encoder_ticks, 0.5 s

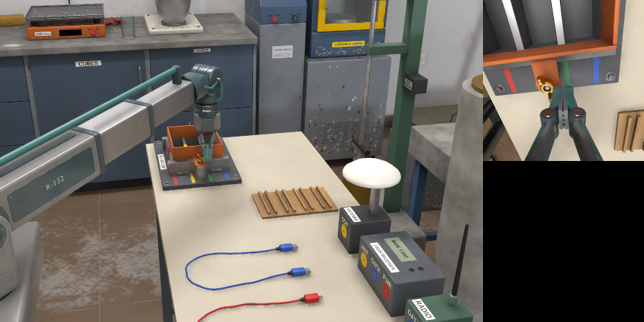R joints -47 94 161 160 0 -94 -37, 576 576 88, -1 0 -100, 100 -9 -1, 0. Torso joints 624. Base. Camera 341 -971 804, 19 88 -43, 98 -21 0
1508,3115,161,160,2052,980,1624,0,624,0,0,2048

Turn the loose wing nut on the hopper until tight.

1489,3131,158,157,2051,966,1584,20,624,0,0,2048
